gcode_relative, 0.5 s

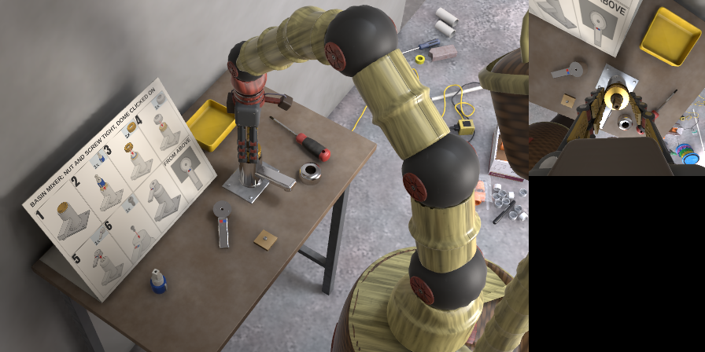R 490 -354 134, 1 0 -100, 17 -99 0, 49. Base. Camera 171 661 1493, 16 -56 -81, -96 -27 0

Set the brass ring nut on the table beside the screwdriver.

G91 G1 X-0.4 Y0.2 Z1.6 A-0.2 B0.0 C59.7 S39.0
